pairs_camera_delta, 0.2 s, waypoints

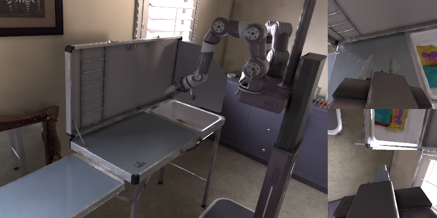R 515 -111 2032, -59 68 43, -74 -67 3, 0. L 33 -91 1657, -72 37 59, 67 12 74, 42. Base. Camera 1580, 11 -92 -37

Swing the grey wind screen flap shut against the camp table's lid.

R: position x=-6 y=-12 z=+19 rotation rx=+2.0 ry=-5.4 rz=+3.1 | L: position x=-18 y=-1 z=-13 rotation rx=+6.3 ry=-5.7 rz=-0.1 | base forward=+0 left=+0 turn_left=+0.0
